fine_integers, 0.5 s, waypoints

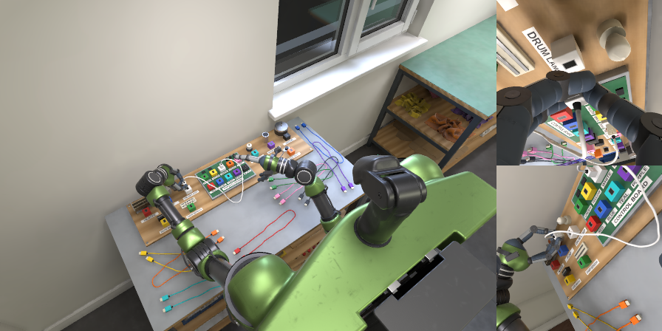R 562 -70 1024, 69 37 -62, -44 -46 -77, 126, tips 0 -75 145, 12 74 146, -12 74 146. L 748 165 885, 2 -46 -89, 89 -40 22, 0, tips 0 10 145, 12 4 141, -12 -15 147. Base. Camera -52 329 1995, 51 -33 -79, -56 -83 -2
56226,-6968,102442,-21113,9864,-6714,12610,0,-7531,14526,1151,7384,14640,-1152,7414,14644,74770,16468,88532,23084,14216,-3229,0,0,1015,14516,1152,354,14103,-1152,-1454,14669,0,0,0

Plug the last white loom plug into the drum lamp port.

56240,-6968,102440,-21109,9865,-6709,12610,0,-7511,14512,1151,7377,14647,-1152,7361,14660,74830,15875,87355,23696,14231,-3765,0,0,-301,13904,1152,429,14062,-1152,729,13588,0,-1,1
